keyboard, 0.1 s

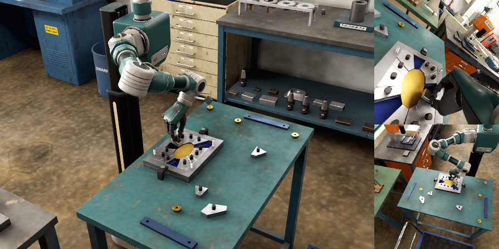R -68 934 1390, -4 100 -1, -75 -3 -66, 2, tips 16 34 124, 17 57 126, 7 45 63, -10 43 56, -22 42 51. Base. Camera 993, -1 53 85, 100 3 0

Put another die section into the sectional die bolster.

> f2 x2
